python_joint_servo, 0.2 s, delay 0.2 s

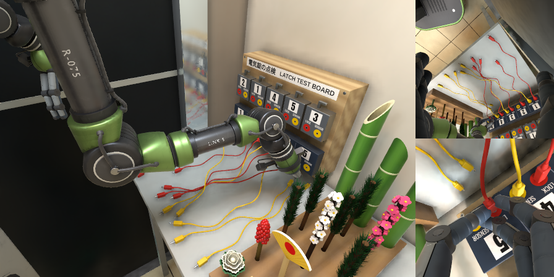R joints 71 -3 98 -20 -66 -61, 254 -698 898, 52 -51 -68, 85 25 47, 0, tips 0 -1 143, 12 19 147, -12 -3 144. L joints -60 -2 140 -25 -94 -144, 309 -91 1113, 8 -21 -97, 96 -26 14, 126, tips 0 75 145, 12 -74 147, -12 -74 147. Torso joints 727. Base. Camera -282 -404 1370, 83 -4 -56, -5 -100 0
right.servo_j([1.245, -0.049, 1.703, -0.347, -1.153, -1.069])
right.gripper.move(0.000)
right.move_thumb(0.000, -0.001, 0.143)
right.move_index(0.012, 0.019, 0.147)
right.move_middle(-0.012, -0.003, 0.144)
left.servo_j([-1.043, -0.034, 2.439, -0.429, -1.637, -2.514])
left.gripper.move(0.126)
left.move_thumb(0.000, 0.075, 0.145)
left.move_index(0.012, -0.074, 0.147)
left.move_middle(-0.012, -0.074, 0.147)
torso.move(0.727)
base.move(0.000, 0.000, 0.000)

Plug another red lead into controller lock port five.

right.servo_j([1.240, -0.010, 1.658, -0.351, -1.149, -1.060])
right.move_thumb(0.000, 0.013, 0.135)
right.move_index(0.012, 0.002, 0.141)
right.move_middle(-0.012, -0.010, 0.140)
left.servo_j([-1.044, -0.032, 2.437, -0.431, -1.637, -2.514])
